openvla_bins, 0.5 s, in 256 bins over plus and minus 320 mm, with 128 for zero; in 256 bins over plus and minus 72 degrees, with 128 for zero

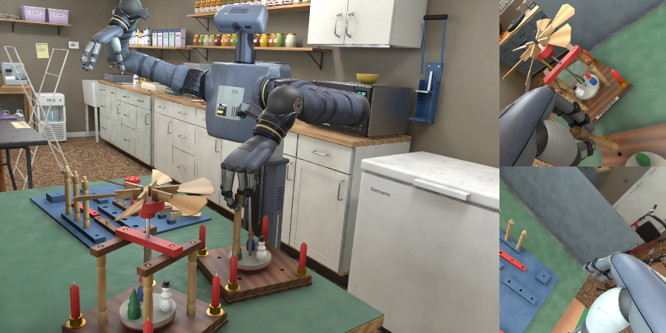R -462 -320 1392, -5 97 24, -66 15 -74, 96, tips 15 -12 123, 21 106 124, 4 106 125, -13 107 122, -28 104 102. L -24 71 859, -6 97 24, 70 -13 70, 7, tips 15 -33 124, 23 -54 125, 6 -57 125, -10 -42 56, -22 -42 51. Base. Camera 466, 5 -97 -24

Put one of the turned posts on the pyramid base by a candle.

128 128 128 128 128 128 255 128 128 128 128 128 128 128 128 128 128 128 128 128 128 128 131 140 129 127 127 128 0 128 128 128 128 128 128 128 128 128 128 128 128 128 128 128 128 128 128
